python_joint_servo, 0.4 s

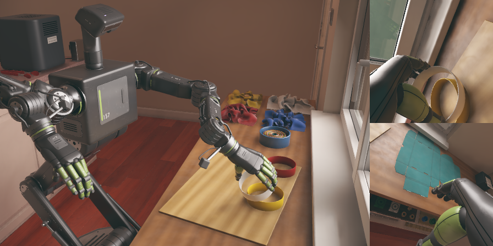R joints 39 136 -42 134 110 -35 15, 301 -412 235, 0 0 -100, 100 0 0, 96, tips 15 -12 123, 21 106 124, 4 106 125, -13 107 122, -28 104 102. L joints 84 2 -92 63 38 -82 53, 638 20 108, 12 44 -89, -99 11 -8, 96, tips 15 12 123, 21 -109 123, 4 -108 125, -13 -104 122, -28 -102 103. Torso joints 320. Base. Camera 949 -957 728, -46 80 -38, 87 50 -1
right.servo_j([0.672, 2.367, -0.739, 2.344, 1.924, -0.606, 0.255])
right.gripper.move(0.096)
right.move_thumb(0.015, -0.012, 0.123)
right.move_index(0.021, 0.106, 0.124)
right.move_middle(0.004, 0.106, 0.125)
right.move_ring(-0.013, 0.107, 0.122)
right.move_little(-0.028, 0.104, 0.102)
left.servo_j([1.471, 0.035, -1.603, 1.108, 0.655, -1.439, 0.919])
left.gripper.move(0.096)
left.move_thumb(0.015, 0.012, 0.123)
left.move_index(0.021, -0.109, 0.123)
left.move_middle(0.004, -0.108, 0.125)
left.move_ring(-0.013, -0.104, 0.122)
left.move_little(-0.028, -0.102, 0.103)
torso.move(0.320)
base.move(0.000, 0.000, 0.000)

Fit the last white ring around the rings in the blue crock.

right.servo_j([0.674, 2.368, -0.738, 2.343, 1.927, -0.609, 0.253])
left.servo_j([1.468, 0.281, -1.585, 1.372, 0.643, -1.479, 1.020])
left.gripper.move(0.090)
left.move_thumb(0.015, 0.005, 0.125)
left.move_index(0.020, -0.104, 0.124)
left.move_middle(0.004, -0.104, 0.126)
left.move_ring(-0.013, -0.105, 0.122)
left.move_little(-0.028, -0.101, 0.104)
